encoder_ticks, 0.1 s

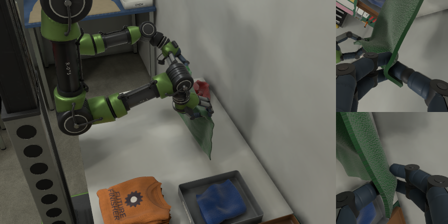R joints -2 -11 117 9 -96 8, 505 -184 280, 75 7 -66, 66 -17 73, 0, tips 0 -5 142, 12 6 144, -12 5 144. L joints 6 -10 102 43 -49 -141, 511 79 292, 24 -90 -38, 86 37 -35, 0, tips 0 5 141, 12 -7 144, -12 -6 144. Torso joints 838. Base. Camera 61 -1103 1152, 23 72 -65, 95 -30 0
2030,1917,3378,2155,954,2133,0,0,-5,142,12,6,144,-12,5,144,2113,1938,3211,2543,1494,440,0,0,5,141,12,-7,144,-12,-6,144,838,0,0,2048

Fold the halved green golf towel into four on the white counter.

2029,1926,3329,2154,975,2130,0,0,17,128,12,-13,135,-12,-14,134,2108,1951,3172,2544,1515,432,0,0,-16,128,12,12,134,-12,10,135,838,0,0,2048
